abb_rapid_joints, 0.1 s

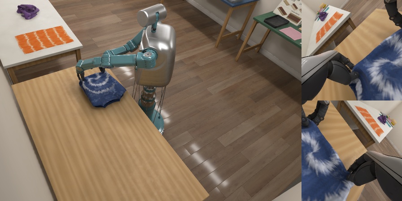R joints 35 6 -54 87 3 -100 86, 445 -52 66, -17 12 -98, 79 -58 -21, 1, tips 14 41 123, 20 56 125, 3 58 125. L joints 82 -1 -143 30 -27 34 141, 595 93 66, -14 16 -98, -66 73 21, 0, tips 22 -41 123, 23 -58 125, 3 -53 124. Torso joints 402. Base. Camera 35 1504 1504, -3 -67 -75, -99 -9 12
T_ROB_R: MoveAbsJ [34.5,5.6,-54.1,86.7,2.8,-99.7,85.9], vmax, fine, tool0;
T_ROB_R: g_MoveTo 0.6;
T_ROB_R: Set_thumb [13.6,41.2,123.2];
T_ROB_R: Set_index [20.2,56.1,125.2];
T_ROB_R: Set_middle [3.3,57.5,124.7];
T_ROB_L: MoveAbsJ [82.2,-0.6,-143.3,30.2,-26.8,34.3,140.6], vmax, fine, tool0;
T_ROB_L: g_MoveTo 0.0;
T_ROB_L: Set_thumb [22.3,-41.5,122.9];
T_ROB_L: Set_index [23.0,-58.1,125.4];
T_ROB_L: Set_middle [3.2,-53.4,123.6];
Set_torso [402.4];
Set_base [0.0,0.0,0.0];

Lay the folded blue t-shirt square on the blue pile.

T_ROB_R: MoveAbsJ [34.5,5.6,-54.1,86.8,2.8,-99.8,85.9], vmax, fine, tool0;
T_ROB_R: g_MoveTo 0.0;
T_ROB_R: Set_thumb [19.1,70.7,108.1];
T_ROB_R: Set_index [19.6,33.7,114.3];
T_ROB_R: Set_middle [4.4,46.4,119.4];
T_ROB_L: MoveAbsJ [82.1,-0.7,-143.3,30.1,-26.8,34.3,140.5], vmax, fine, tool0;
T_ROB_L: Set_thumb [19.6,-69.4,108.9];
T_ROB_L: Set_index [19.6,-35.6,115.4];
T_ROB_L: Set_middle [4.3,-46.3,120.1];
